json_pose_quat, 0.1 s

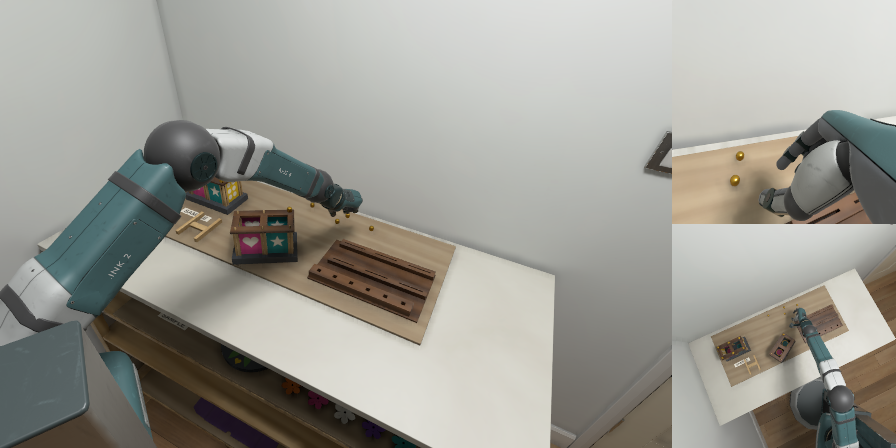R 358 -681 103, 46 -9 -88, -19 -98 0, 16, tips 15 25 125, 15 68 125, 7 43 74. Base. Camera -340 -194 724, 65 -44 -62, -53 -85 4
{"arm": {"position": [0.358, -0.681, 0.103], "rotation": [0.023, 0.965, -0.094, 0.243], "gripper": 0.016, "thumb": [0.015, 0.025, 0.125], "index": [0.015, 0.068, 0.125], "middle": [0.007, 0.043, 0.074]}, "base": [0.000, 0.000, 0.000]}

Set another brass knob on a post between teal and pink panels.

{"arm": {"position": [0.340, -0.728, 0.078], "rotation": [0.040, 0.953, -0.134, 0.269], "thumb": [0.016, 0.025, 0.125]}}
